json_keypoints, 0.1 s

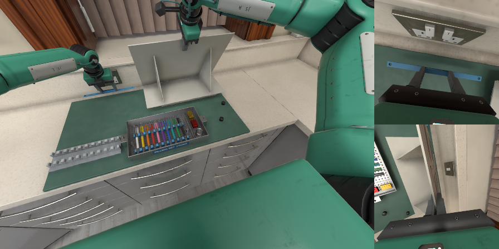R 692 -200 290, 50 -1 -87, 87 0 50, 3. L 819 183 79, 31 0 -95, 0 -100 0, 59. Base. Camera 130 -25 510, 60 -20 -78, -31 -95 0
{"right": {"points": [631.8, -198.9, 394.2, 681.9, -199.7, 284.5, 701.6, -199.8, 296.0]}, "left": {"points": [781.2, 183.2, 193.2, 818.4, 143.9, 79.1, 818.6, 222.7, 79.2]}, "base": [0.0, 0.0, 0.000]}

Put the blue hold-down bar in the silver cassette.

{"right": {"points": [631.1, -198.7, 394.9, 682.9, -199.6, 286.2, 700.1, -199.6, 296.3]}, "left": {"points": [736.6, 184.0, 213.8, 773.1, 149.4, 99.5, 773.4, 218.4, 99.5]}, "base": [0.0, -0.1, 0.000]}
